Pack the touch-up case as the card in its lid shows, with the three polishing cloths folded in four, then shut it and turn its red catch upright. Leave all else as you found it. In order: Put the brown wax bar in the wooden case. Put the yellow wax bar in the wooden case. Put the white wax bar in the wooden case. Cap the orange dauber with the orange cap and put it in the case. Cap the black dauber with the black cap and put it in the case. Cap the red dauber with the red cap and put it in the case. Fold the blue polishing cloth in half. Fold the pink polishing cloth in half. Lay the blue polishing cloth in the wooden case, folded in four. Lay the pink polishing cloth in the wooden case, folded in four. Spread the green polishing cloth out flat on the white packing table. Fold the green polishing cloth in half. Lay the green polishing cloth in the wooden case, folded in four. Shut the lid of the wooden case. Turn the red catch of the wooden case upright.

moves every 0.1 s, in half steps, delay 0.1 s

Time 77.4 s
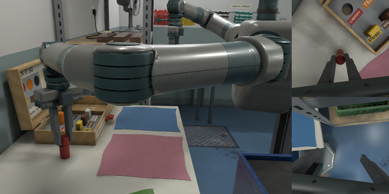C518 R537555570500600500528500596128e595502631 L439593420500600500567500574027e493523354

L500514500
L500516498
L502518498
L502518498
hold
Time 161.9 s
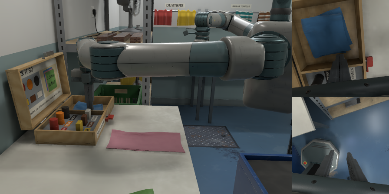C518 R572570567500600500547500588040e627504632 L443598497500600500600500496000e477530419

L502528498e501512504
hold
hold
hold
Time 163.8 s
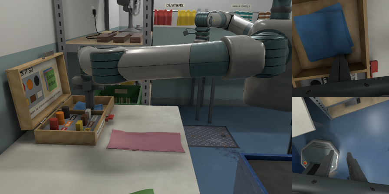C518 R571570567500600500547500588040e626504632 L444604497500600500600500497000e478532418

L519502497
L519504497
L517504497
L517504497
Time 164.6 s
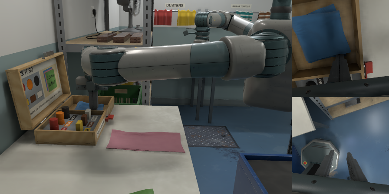C518 R572570567500600500547500588040e626504632 L447604497499600500600501496000e478532417

hold
L505488497498500498509
L507470497498500498513
L505452497
L502440498500500500506
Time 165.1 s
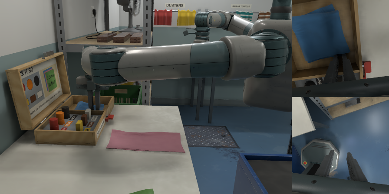C518 R572570567500600500547500588040e626504632 L448603496500600500600500496013e478531417

L503436496
L503434496500500500506
L502434498
L502434498500500498505
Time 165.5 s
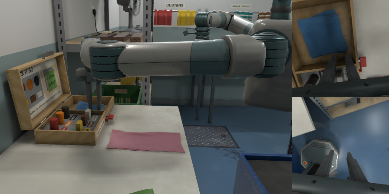C518 R572570567500600500547500588040e626504632 L448594496500600500600500496025e477527416

L502438498
L503444496e501468504
L502460498
hold
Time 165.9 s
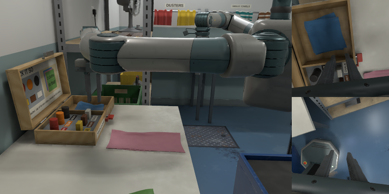C518 R572570567500600500547500588040e626504632 L448584496501600500600499496030e477523416

hold
hold
hold
L516496487
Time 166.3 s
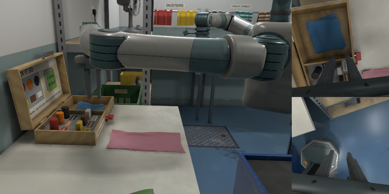C518 R572570567500600500547500588040e627505632 L448582496501600500600499496030e478520417

L535496473
L559496453
L579496438
L592496426
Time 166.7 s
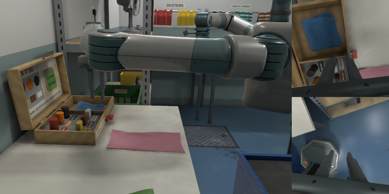C518 R572570567500600500547500588040e627505632 L455581491501600500600499496030e478521409

L598498421500502500504e515500411
L599502417
L597506415500502498504
L596510411500502498500
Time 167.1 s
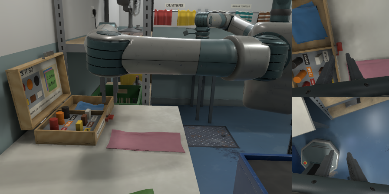C518 R572570567500600500547500588040e627505632 L470582479500600500600500496038e481521395

L594514408498502498504
L594514408
L594516408498502498504e533508412
L594516408500504498500e539502413
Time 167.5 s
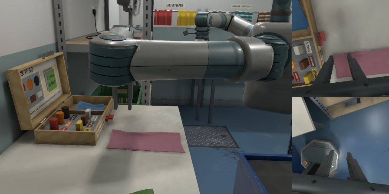C518 R572570567500600500547500588040e627505632 L482583467500600500600500495046e484522384

L593518408500504500503e541508414
L587526415e540514420
L577536426e536520431
L558550445e528526452
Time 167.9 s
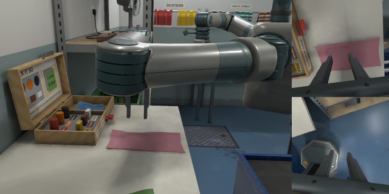C518 R572570567500600500547500588040e627505632 L497587452499600501600501493049e492524368

L539562464e519530471
L521564481e509528483
L510564491
L505560495
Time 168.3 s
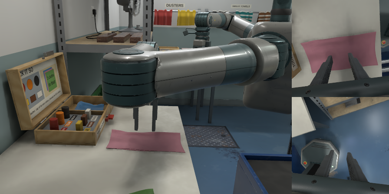C518 R571570567500600500547500588040e627505632 L502596448499600500600501493049e494527364

L502552498
L502536498500502500500
hold
hold
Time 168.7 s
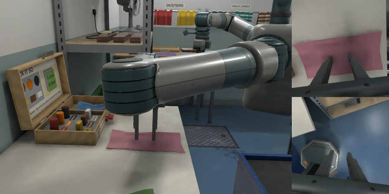C518 R571570567500600500547500588040e627506632 L502604448500600500600500492049e495532363

hold
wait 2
L502502500
L502504500
L502506500
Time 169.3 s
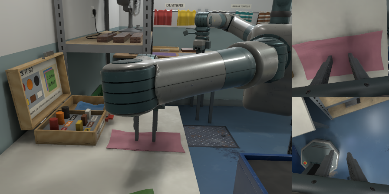C518 R571570567500600500547500588040e627506632 L502605448500600500600500492049e495532363

L500508500
L500508498
L502508498
L502510498
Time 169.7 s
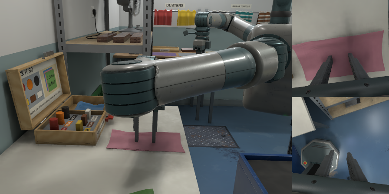C518 R572570567500600500547500588040e627506632 L502606448500600500600500492049e495532363

hold
L502508498
L502506498
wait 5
L502504498500500498500
hold
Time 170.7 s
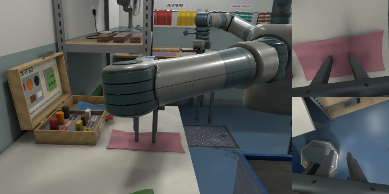C518 R572570567500600500547500588040e627506632 L502606448500600500600500492049e495532363

L502506498
hold
hold
L502506498500500500493
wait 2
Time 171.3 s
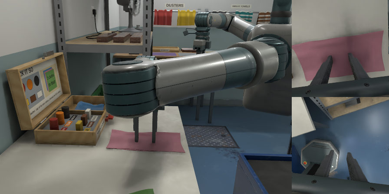C518 R572570567500600500547500588040e627506632 L502606448500600500600500492044e495532363

hold
L502506498500500500495
hold
hold
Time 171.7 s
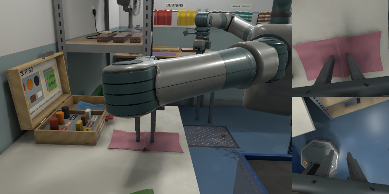C518 R572570567500600500547500588040e627506632 L502606448500600500600500492037e495532363

hold
L502506498500500498493
hold
hold
hold
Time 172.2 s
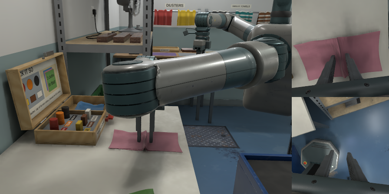C518 R572570567500600500547500588040e627506632 L502606448500600500600500492031e495532363

L504506499498500500495
hold
hold
hold
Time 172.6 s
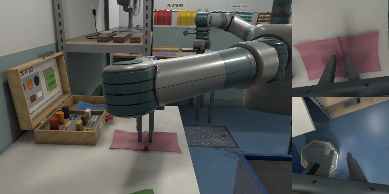C518 R572570567500600500547500588040e627506632 L502606448500600500600500492026e495532364

L502506498500500500494
hold
hold
hold
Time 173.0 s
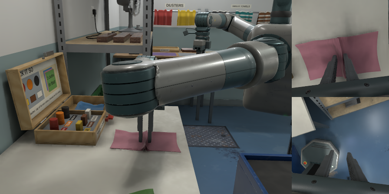C518 R572570567500600500547500588040e627506632 L502606448500600500600500492020e494532364

L502506498500500498494
hold
hold
hold
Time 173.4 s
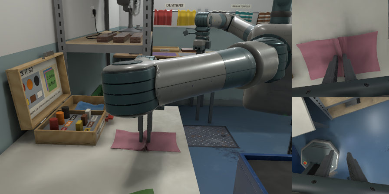C518 R572570567500600500547500588040e627506632 L502606448500600500600500492015e495532363

L504506499500500500494
hold
hold
L502498498500500500500
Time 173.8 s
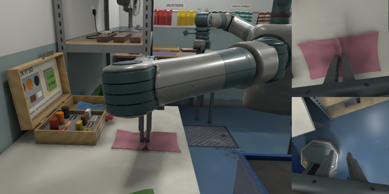C518 R572570567500600500547500588040e627506632 L502606448500600500600500492010e495532363

hold
hold
L500500500500500500504
hold
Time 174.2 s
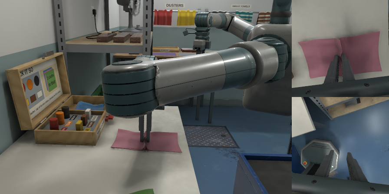C518 R571570567500600500547500588040e627506632 L502606448500600500600500492010e495532363

L500500500500500500497
hold
L502500498
L502502498
hold
L502504498
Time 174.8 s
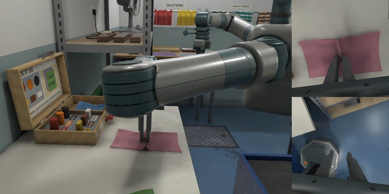C518 R572570567500600500547500588040e627506632 L502606448500600500600500492011e495532363

L502504498500500500497
hold
hold
hold
L502504498500500500497
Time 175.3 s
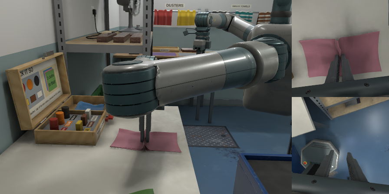C518 R572570567500600500547500588040e627506632 L502606448500600500600500492007e495533363

hold
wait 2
L502504498500500500497
L502498498
L502486498
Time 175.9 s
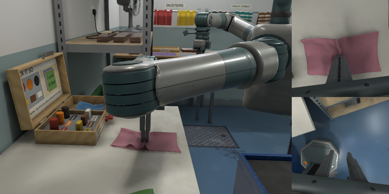C518 R572570567500600500547500588040e627506632 L502606448500600500600500492003e495533363

L502470500500500500504
L502454500
L500446500
L502442498
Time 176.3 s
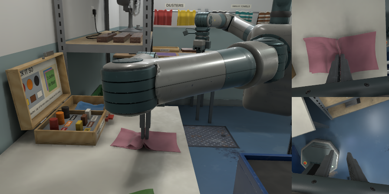C518 R571570567500600500547500588040e627506632 L502602448500600500600500492003e495531363

L502442498
L502442498
L502442500
L502442500
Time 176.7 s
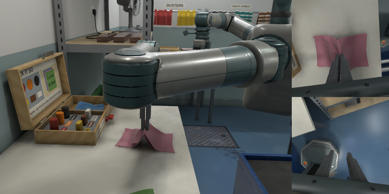C518 R571570567500600500547500588040e627506632 L502593448499600501600501492003e495528363

L502442500
L500442500
L502442500
L502442502
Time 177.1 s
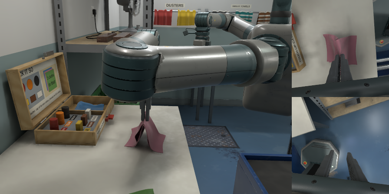C518 R571570567500600500547500588040e627506632 L502583448499600501600501492003e495523363

L501442506498500498500e493466515
L495442517e487464526
L490446535498498500500e476468545
L483456554e467474561
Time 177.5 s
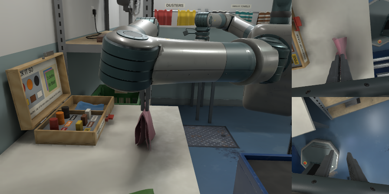C518 R572570567500600500547500588040e627506632 L501575449500600500600500492003e494519365

L480468570500498500500
L476478581
L475484587502498500500
L473486589
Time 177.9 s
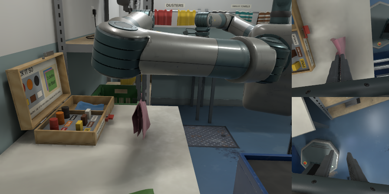C518 R571570567500600500547500588040e627506632 L498570460501600499600499494003e489516375

L473488589
L473488589500498500500
L473488587
L473490587500498502500
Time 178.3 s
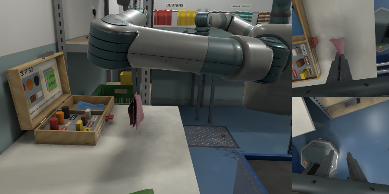C518 R571570567500600500547500588040e627506632 L493569474501600500600499495003e483514389

L476490585502498502500
L476492583
L476494581502498500500
L477498577e491492576
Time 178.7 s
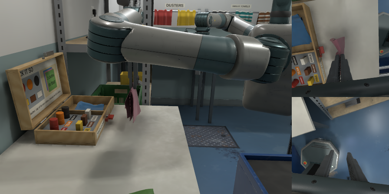C518 R572570567500600500547500588040e627506632 L489567487500600500600500496003e480513402

L477500575
L478500573
L480500574
L480500572
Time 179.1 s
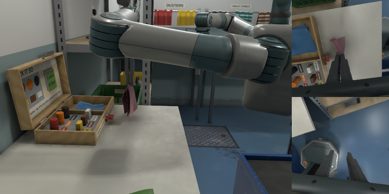C518 R572570567500600500547500588040e627506632 L485568499501600499600499496003e479512414

L480502570
L481502564
L483502552
L490500533
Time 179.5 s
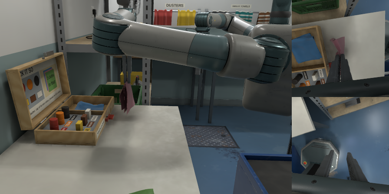C518 R572570567500600500547500588040e627506632 L481568511501600500600499496003e479512427

hold
hold
L500498500
hold
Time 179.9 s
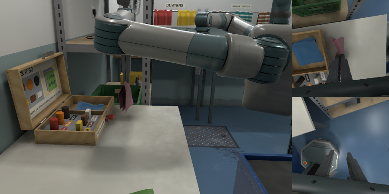C518 R572570567500600500547500588040e627506632 L481568513500600500600500496003e479512428

hold
hold
hold
hold
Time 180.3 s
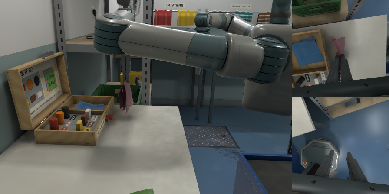C518 R572570567500600500547500588040e627506632 L481568513500600500600500496003e479512429

hold
hold
hold
hold
